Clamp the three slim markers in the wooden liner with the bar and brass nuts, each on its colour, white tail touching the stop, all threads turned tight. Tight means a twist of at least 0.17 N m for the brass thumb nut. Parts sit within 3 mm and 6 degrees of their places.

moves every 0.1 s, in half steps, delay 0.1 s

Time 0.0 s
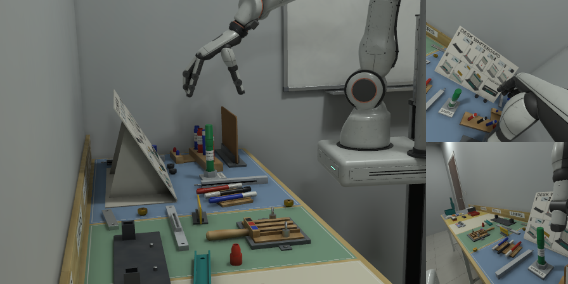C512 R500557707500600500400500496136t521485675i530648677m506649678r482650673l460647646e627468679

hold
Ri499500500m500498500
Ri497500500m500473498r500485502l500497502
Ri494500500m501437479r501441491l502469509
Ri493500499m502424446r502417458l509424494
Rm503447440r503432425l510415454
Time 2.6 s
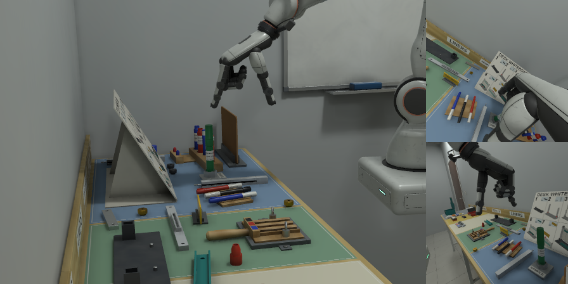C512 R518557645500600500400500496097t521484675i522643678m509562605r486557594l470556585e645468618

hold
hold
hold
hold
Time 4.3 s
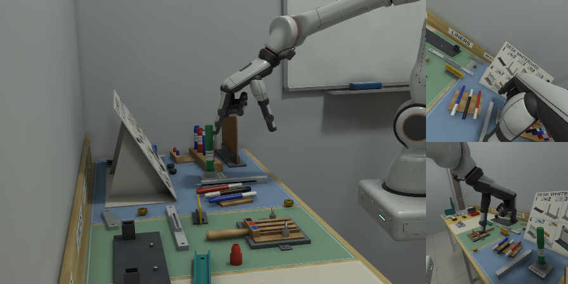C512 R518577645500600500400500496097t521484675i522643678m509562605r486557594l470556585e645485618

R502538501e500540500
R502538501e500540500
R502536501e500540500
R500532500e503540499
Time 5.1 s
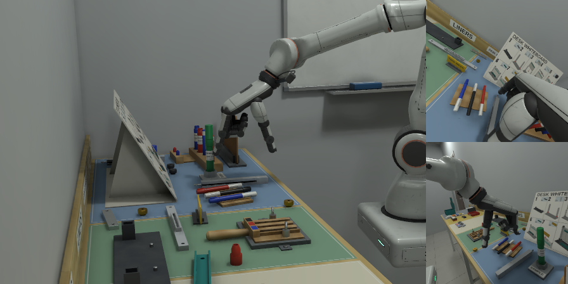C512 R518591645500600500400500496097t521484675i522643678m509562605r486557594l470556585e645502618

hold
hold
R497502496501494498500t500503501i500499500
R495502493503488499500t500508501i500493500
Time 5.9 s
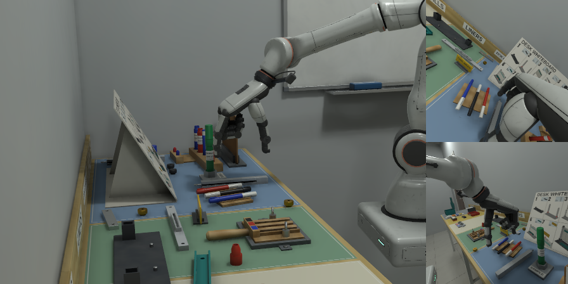C512 R516592643502600504402503479080t522496677i522633678m509562605r486557594l470556585e641501619

R476510463513446498500t500513500i500487500
R476508463513444498500t500512500i500487499
R476508463513444500500t500511500i500487492
R476508463512444502500t500510497i500488485
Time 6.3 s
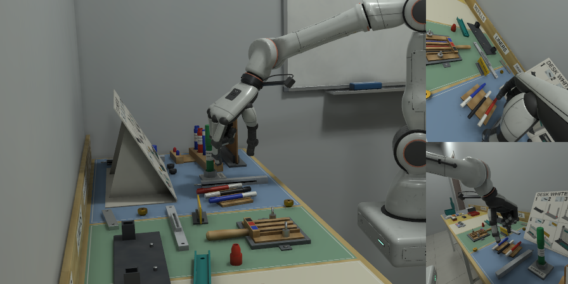C512 R511593635500599516419509442056t522513677i522617678m509562605r486557594l470556585e631500623

R479508462512444504500t500509491i502489481
R478508464511442506500t501510482i502490487
R480508465512442508500t500506486i501490494
R480508465512444508500t500504490
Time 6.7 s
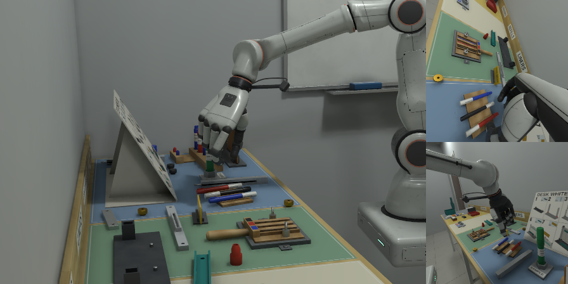C512 R505595627488596524452516414033t523527667i524599657m509562605r486557594l470556585e622501624

R481508463509442509500t501507494i501495500
R480508465508442511500t502511496i501496500
R480510465508442511500t502510498
R481510468508444511500t501504500i499500500
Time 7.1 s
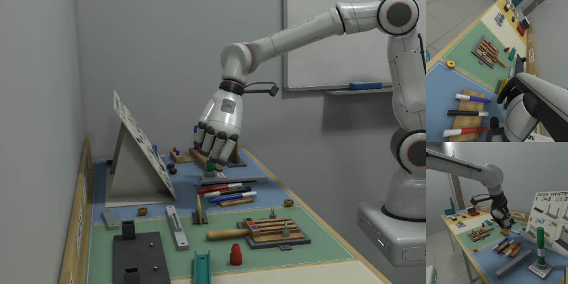C512 R499597619470593523492521403020t523536655i525592656m509562605r486557594l470556585e615502625

R483518471503448511500t500500498i501495498m500500499r499500499l500500499
R486526475502454510500t500498500i500499500m500500501r499500500l500499500
R490540481501466507500t500499500m500500501l500499500
R494546490502480505500t500507498i500495498m500500498r500501498l501500498
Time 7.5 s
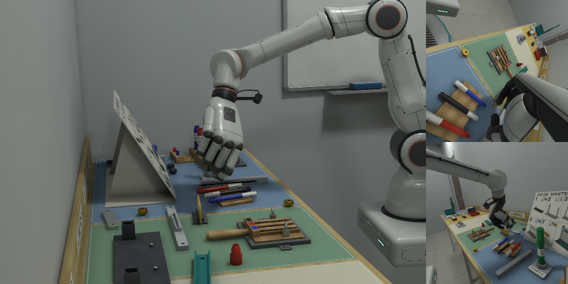C512 R494601611456589512529526408014t524540654i525589655m509561605r486557593l470555584e608504624

R497540496t500503500i499501500m500501500r500500501l501500500
R501522498t500502501r500500501
R504510502m500500502l500500501
Rm500500501
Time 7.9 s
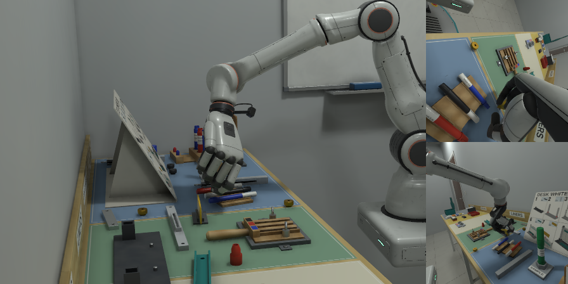C512 R493610610453588508536528411012t524543654i525590656m509562605r486557594l470555585e604505625

hold
hold
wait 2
R502496501
hold
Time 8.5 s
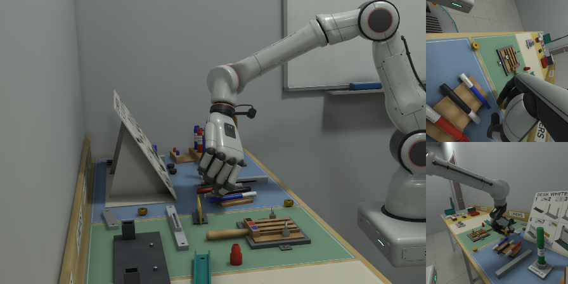C512 R493610610453588508536528411012t524543655i525591656m509562606r486557594l470555585e604505625

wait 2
R502500501
R502506501
R502510501
R500510500
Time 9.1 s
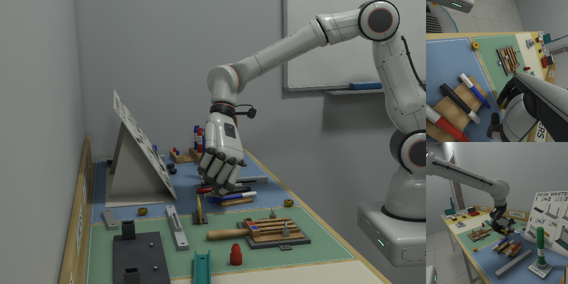C512 R493610610453588508536528411012t524543655i525591656m509562606r486557594l470555585e604505625

R500510500
R502510501
R502510501
R502510501497502501500
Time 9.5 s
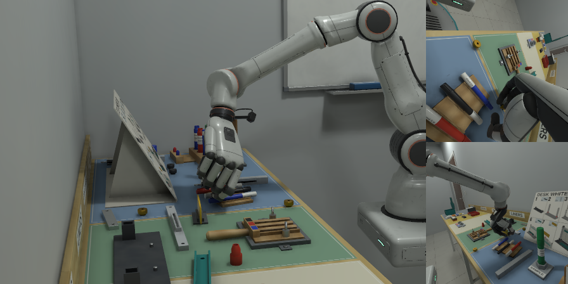C512 R493613610453588508536528411012t524543655i525591656m509562606r486557594l470555585e602505625

R502510501
R502510501
R500510500
R502510501
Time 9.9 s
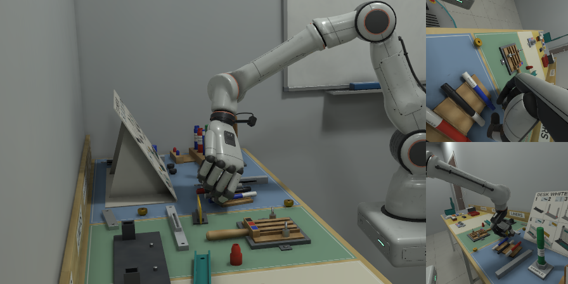C512 R493615610453588508535527410012t524543655i525591656m509562606r486557594l470555585e602506625

R502510501
R502508501
R502506501
R502504501
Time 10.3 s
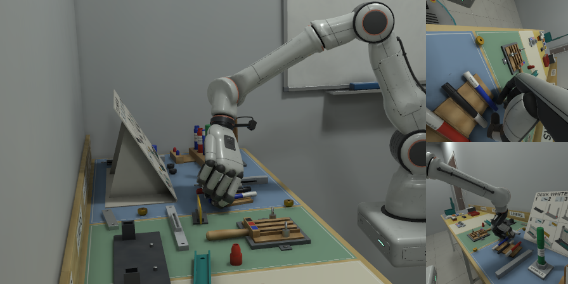C512 R493618610453588508535527410012t524543655i525591656m509562606r486557594l470555585e601506625

R502504501
R502504501
R502504501
R502504501
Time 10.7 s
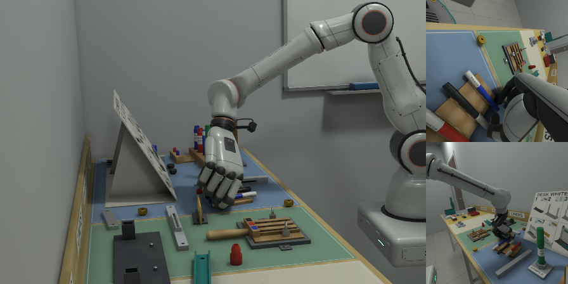C512 R493619610453588508535527410012t524543655i525591656m509562606r486557594l470555585e600506625

R502506501
R502506501i500500501
R502498501
hold
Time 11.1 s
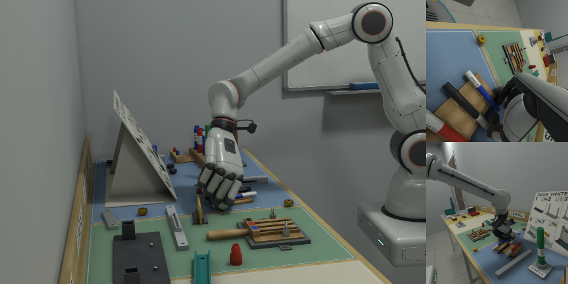C512 R493620610453588508535527410012t524543655i525590655m509562606r486557594l470555585e600506625

Ri500501501
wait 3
R504500505t500505499i500495500
R505498507t500505500
Ri500495500
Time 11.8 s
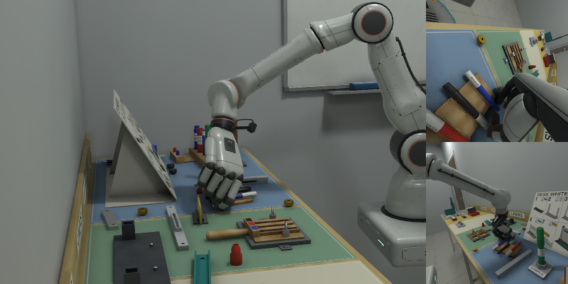C512 R493620610453588508535527410011t524544655i525590657m509562606r486557594l470555585e600506625

Rt500502500i501495500
Rt500502500i501495500
Rt500503500i501494500
Rt500503500i500494500
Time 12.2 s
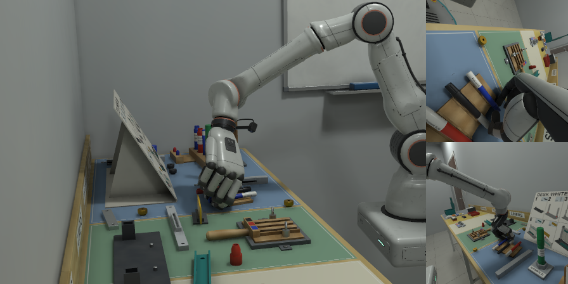C512 R494620611453588508535527410003t524548655i526583657m509562606r486557594l470555585e600506625

Rt500499499i500499499
Rt500502498i500497497m500500499r500500499l501500499
Rt501505497i501495496m500500495r500500496l501501496
Rt501508497i501493497
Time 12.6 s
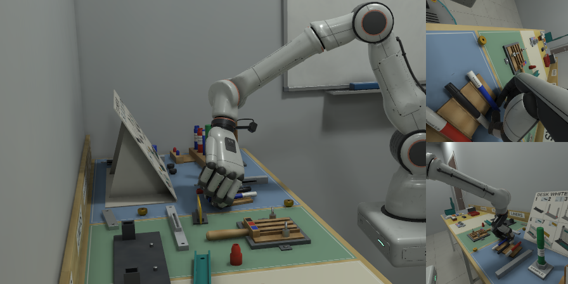C512 R494619611453588508535527410001t524549654i526580656m509562605r486557593l470555584e600506625

Rm500500495r500500496l501501496
R502488501m500500496r500500496l501501496
R503472499m500500496r500501496
R505446498500504500500i501493497m500500496r500501496l500501497
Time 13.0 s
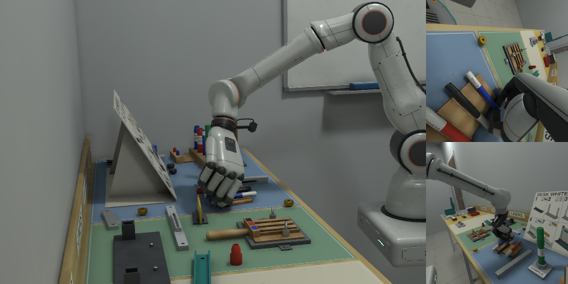C512 R494619611453588508535527410000t524550654i526579656m509562599r486557588l470557579e601506625

R509430496501512498500m500500496r500501496l500501497
R518428482499530497500m500500496r500501496l500501497
R528438472497548496500t501507497m500500496r500501496l500501497
R535458467496558495500m500501496l500501497
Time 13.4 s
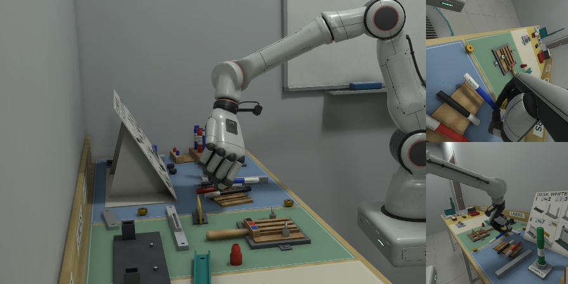C512 R496606609455588513525527407000t524550654i526579656m509562594r486558583l469558575e609503624

R535478467495558497500r499502498
R534490466494558499500
R533496467494556499500
R531498471494550499500m500501499r500502499
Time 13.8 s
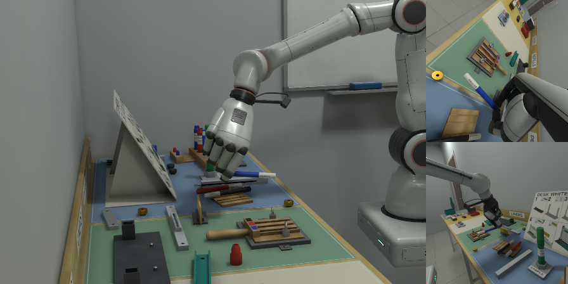C512 R503600602467590528482523404000t524550654i526579656m509563590r486560580l469559572e624501622

R530498473494548499500
R528498476496546500500
R528500476496544500500
R526500475496542500500
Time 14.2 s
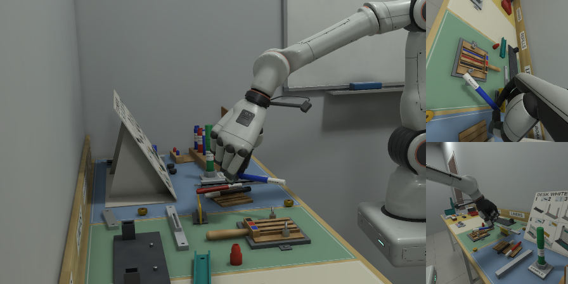C512 R510600597480591535448521417000t524550654i526579656m509564589r486561579l469559572e633500623

R525498477495542502500
R525498477495544502500
R526498475495544502500
R526500475496544503500
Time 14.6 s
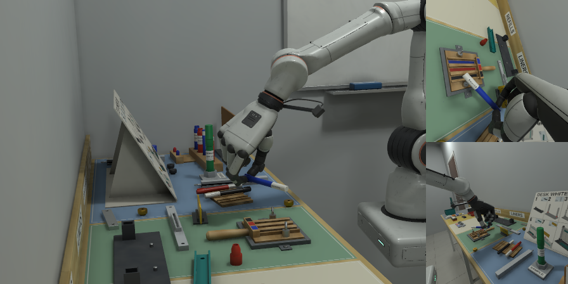C512 R517600592491593537424517438000t524550654i526579656m509564589r486561579l469559572e637500624

R529498474496546503500
R533498472495552502500
R534498470496556503500
R534500468496558503500
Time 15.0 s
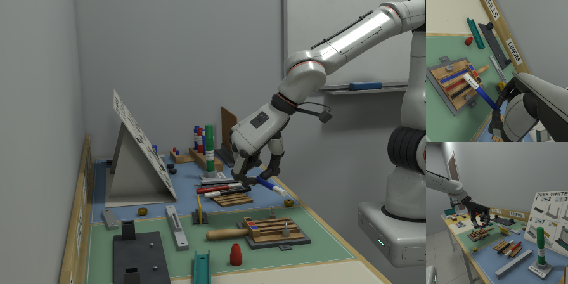C512 R524600585502594534406514468000t524550654i526579656m509564589r486561579l469559572e638500626

R535500467496560503500
R536500469496558503500
R537500467498558504500
R537500467499560502500
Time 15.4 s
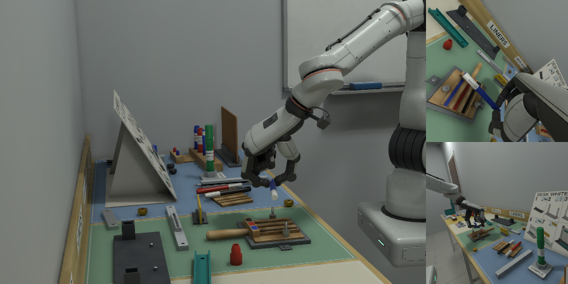C512 R532600578513595528401510512000t524550654i526579656m509564589r486561579l469559572e633500623

R538502466499560502500
R537502467499558502500
R537502467499558502500
R539502468500558500500
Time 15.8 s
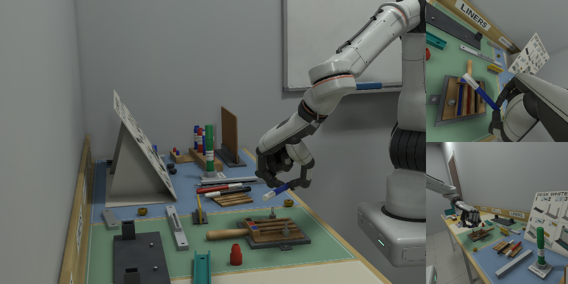C512 R541599569519597518419506558000t524550654i526579656m509564589r486561579l469559572e624501614

R540502467502560501500
R538504466502558501500
R538510466502558501500
R536516469500554500500
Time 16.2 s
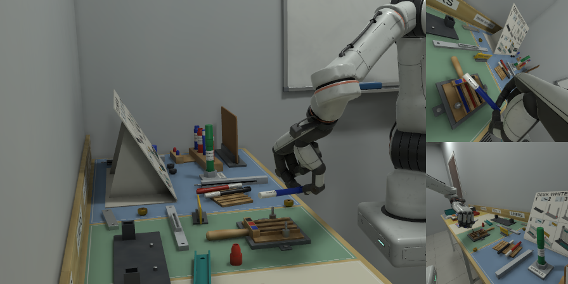C512 R548600562521597510447502585000t524550654i526579656m509564589r486561579l469559572e619503606

R532524474501546498500
R523536482501532498500
R513544489499520497500
R506538497499510497500
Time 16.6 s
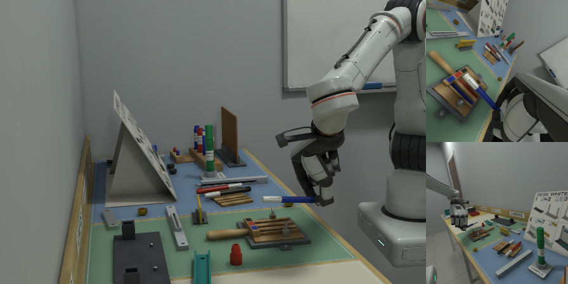C512 R555605556521598505478500598000t524550654i526579656m509564589r486561579l469559572e614506598

R502522501
R502510501
hold
hold
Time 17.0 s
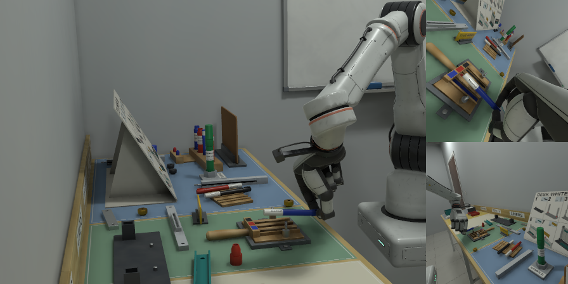C512 R555611555522597504483500599000t524550654i526579656m509564589r486561579l469559572e611507596

R501498503
R499500502500500496500
R495504502502502488500
R493508501502502483500
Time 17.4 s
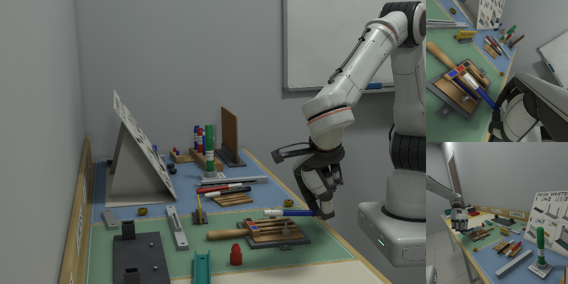C512 R555611555526596504483500599000t524550654i526579656m509564589r486561579l469559572e609508595

R493510501503502481500
R495508502502502483500
R495508502501502485500
R496508503501502489500
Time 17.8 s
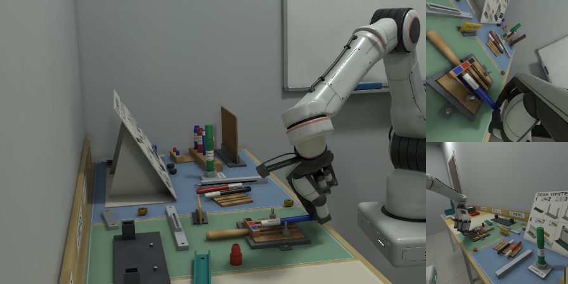C512 R554613555539592505485501599000t524550654i526579656m509564589r486561579l469559572e603511590

R499510502
R502508501
R502508501
R501508503
